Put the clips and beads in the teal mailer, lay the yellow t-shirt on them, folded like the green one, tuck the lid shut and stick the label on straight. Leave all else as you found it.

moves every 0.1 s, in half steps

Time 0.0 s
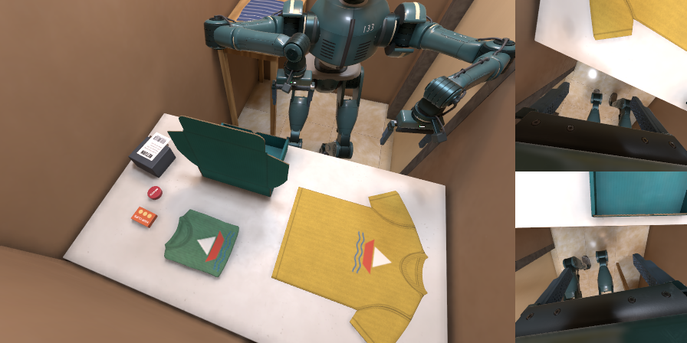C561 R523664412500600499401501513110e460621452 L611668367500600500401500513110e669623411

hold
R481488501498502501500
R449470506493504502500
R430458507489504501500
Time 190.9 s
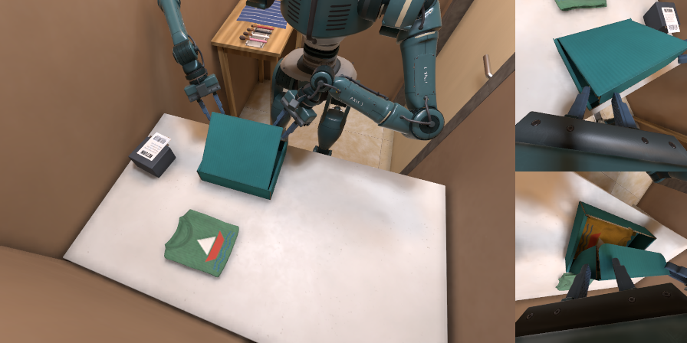C561 R456664398532584455593483534040e420596492 L512665380448583483447484583040e607637362

R515526512494496509500 L499528518490504498500
R515528512494496509500 L497528518490504498500
R514528510492496506500 L498530516490504498500
R515528508492496506500 L498530516490504498500
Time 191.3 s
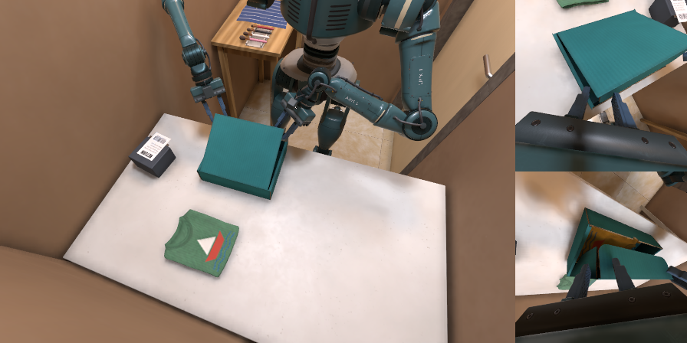C561 R457670401526584452593491535040e420597494 L513671383450583476447493585040e606640364

R515526508492496506500 L498528514490504498500
R514516503 L495518511
R511504499496496499500 L494508507
hold
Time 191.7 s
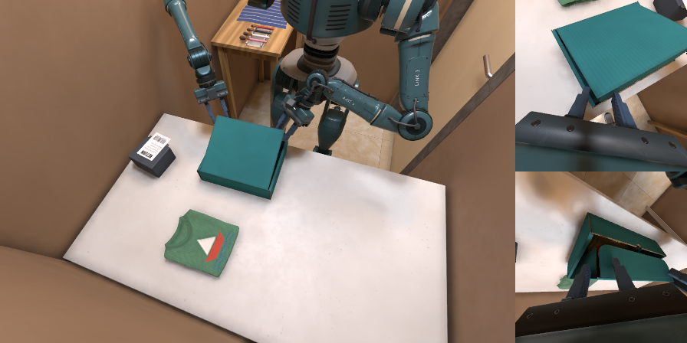C561 R457674403523583450593496536040e421598495 L514675384452583472448498585040e605642366

R511498497
hold
hold
hold
R511500497500504500500 L491500504500496500500
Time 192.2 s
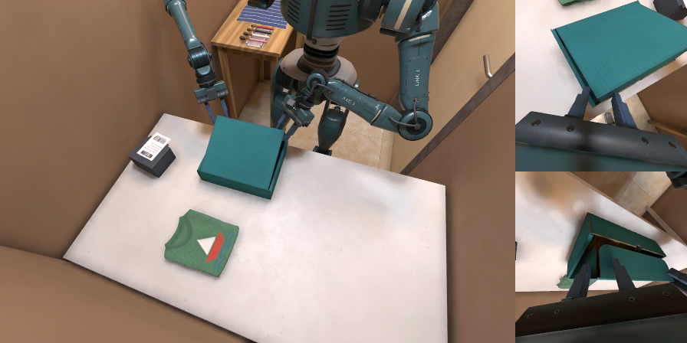C561 R458674403522583449593497536040e421598495 L514675384452583472447498585040e605642366

R512500495501510504500 L491500504499490498500
R513504497499508504508 L491506504498494500500
R513510499495502503500 L494512507498500500500e489502501
R513514499 L494514507496502501500
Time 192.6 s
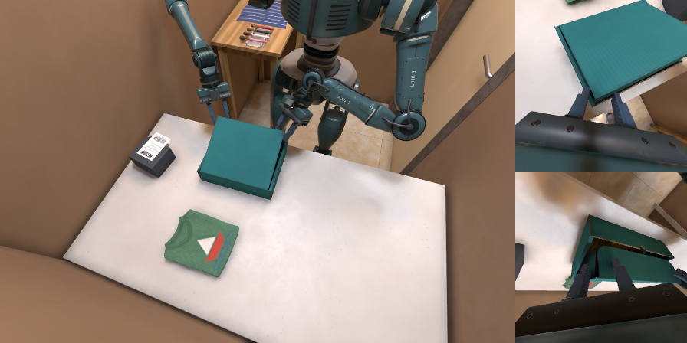C561 R458676403515584448595501530040e421599494 L513677385456584468443502582040e602644367

R513514499496496501500 L494514507496502501500
R512514501495496503500e498502491 L494514507496502501500
R512512501495498503500 L494514507496502501500
R511506499 L495508505
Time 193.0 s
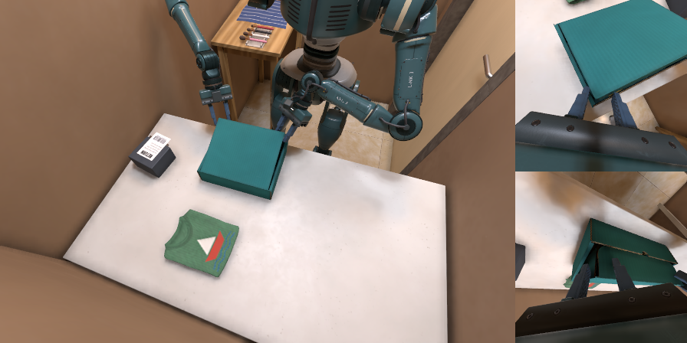C561 R458679404513583446595505530040e420600493 L514680386457583464443505582040e601645368

R511502497
hold
hold
R511504499496494499500 L495506505498506501500
R510512501496490501500 L495512505496508501500
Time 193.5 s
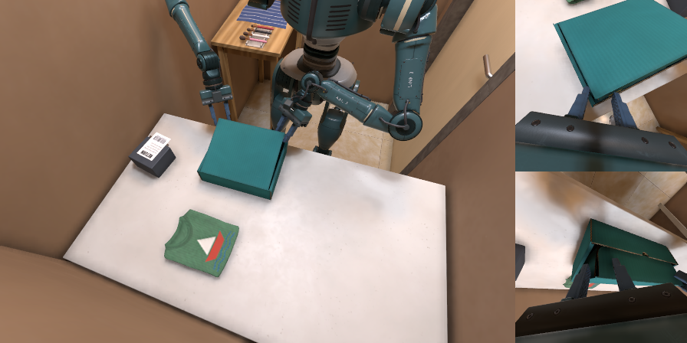C561 R458680404513583446595506531040e421600493 L514681386456582464444506582040e601645369

R508512500496488499500 L497514505498510501500
R506510500494488499500 L497512503500512502500
R506510500494486500500 L499512504497514503500
R506510501496486501500 L499512504497514503500
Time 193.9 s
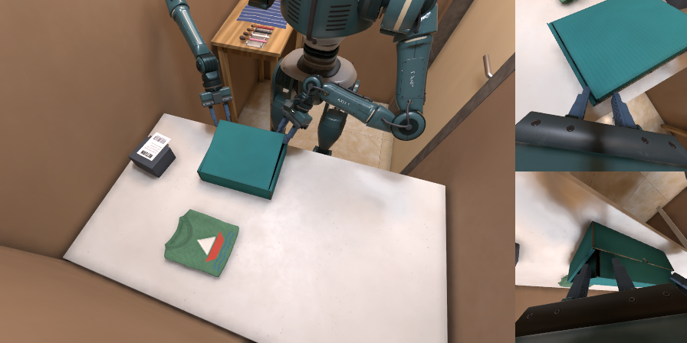C561 R458682404516582444592508537039e421600494 L514683386454581465450509586039e604645368

R506506500 L499506504500510502500
hold
R507500498499496498500
hold
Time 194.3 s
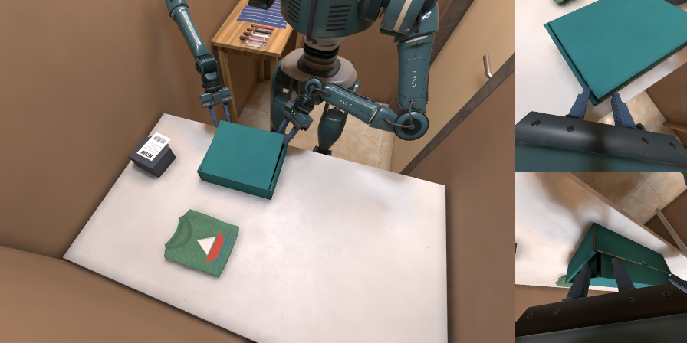C561 R458683405517581444591509540039e421600494 L515684386452581466453509588039e605644368

hold
hold
R500500500500500500500 L500500500500500500500
hold
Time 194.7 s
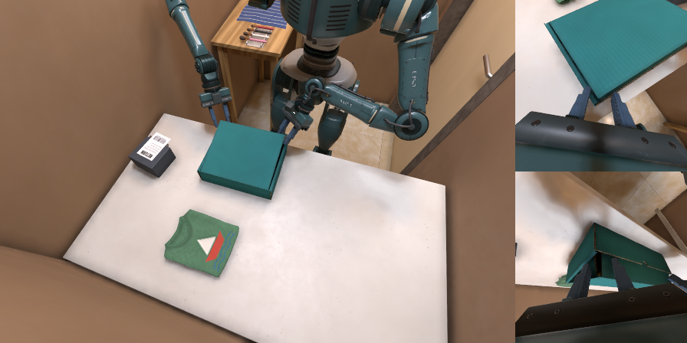C561 R457683405517581444591508540038e421600494 L515684386453581466452509587038e605644368

hold
hold
hold
R502500500500498500510 L500500502500502500510
R501498504500498500508 L501498504500502500508
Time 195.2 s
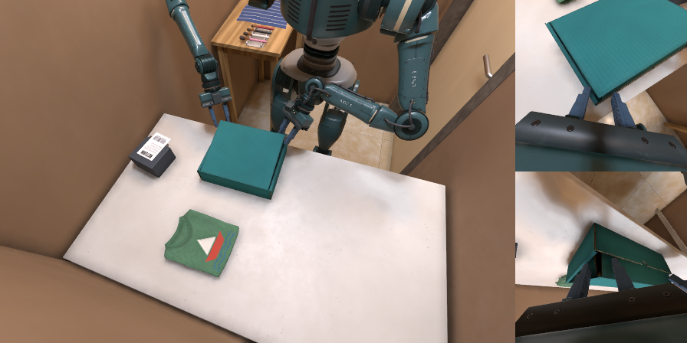C561 R457683405517581444591508540042e421600494 L515684386453581465452510587042e605644368

R497498505 L503498503
R494496507500500500504 L507496504501500502503
R496484509 L509484504
R496468509 L510466502500500500500
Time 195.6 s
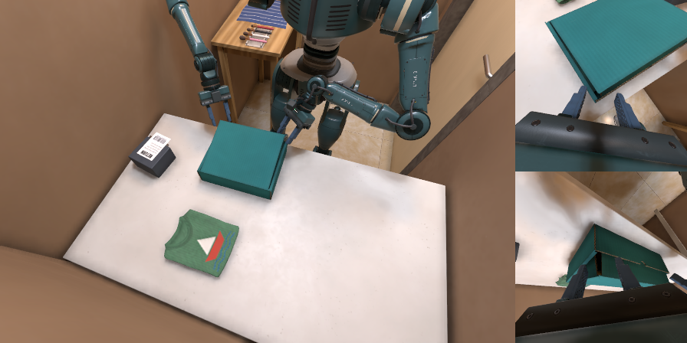C561 R457681407517581444591508540050e421598497 L517683388452581466452508588051e606644368

R497452505 L508452502
R500448502 L504448501
R500466500 L500466500
L498488500
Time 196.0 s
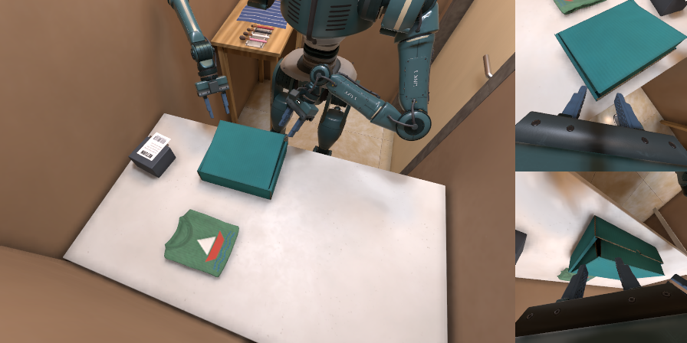C561 R456672407517581444591509540050e422594501 L518674388452581466453509588051e605643367

hold
R500500500
R498500500499502498500 L500500500500500500496
R489498501494510490500 L496498499501506496500
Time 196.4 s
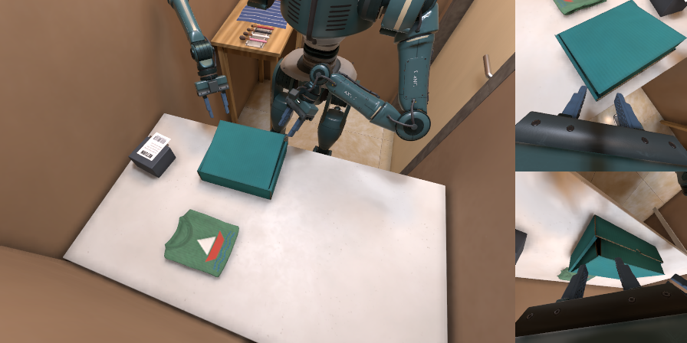C561 R456672407517581444591508540050e422594501 L517673388452581466453509588051e605643366

R480498505490518481497 L494494500501510494495
R478498507489522479500 L492492500501510494500
R478498505489522479500 L492492500501512494497e486484484
R478498505488522476500 L492494498502512492500
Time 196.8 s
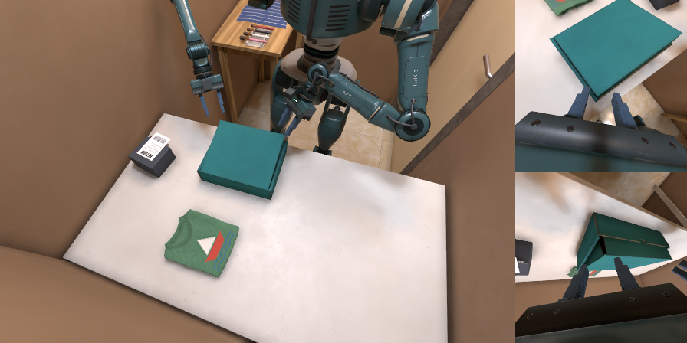C561 R452671408520573435597496526047e424591506 L516672388453584471460510591041e602641364

R476496504488522476496 L492494498502510492497
R478498505489520479500 L490494499501510494500
R481498503490518481500 L489496501501510494496
R484500500493514486500 L487498501502510492500
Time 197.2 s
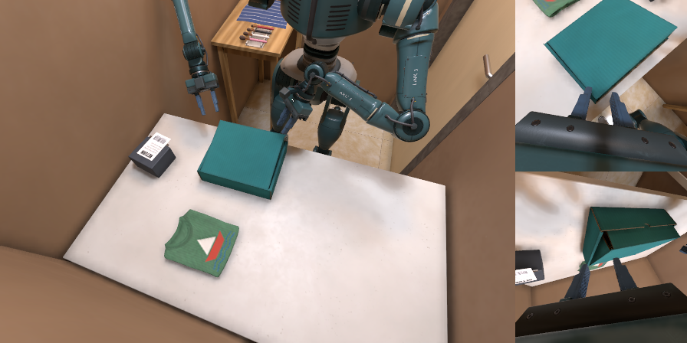C561 R447671409521564426598482511043e425590509 L514671388456586475468511594034e599638362

R490500499496508493500 L484498500502510492500
L485498500501508496500
hold
hold
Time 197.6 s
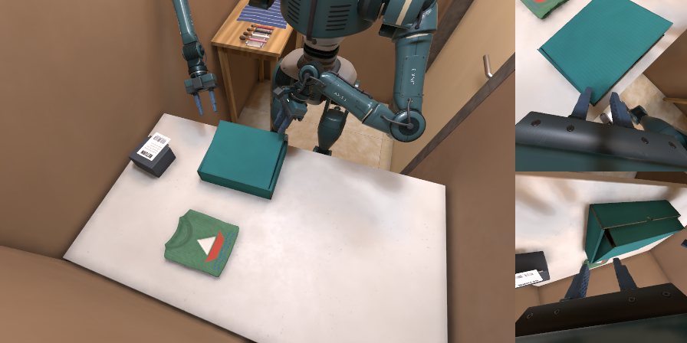C561 R446671409520562424597479508043e425590509 L511670388458588478474511596034e596637361

R500500500500500500500 L500500500500500500466
L500504500
L500508500
L502512499
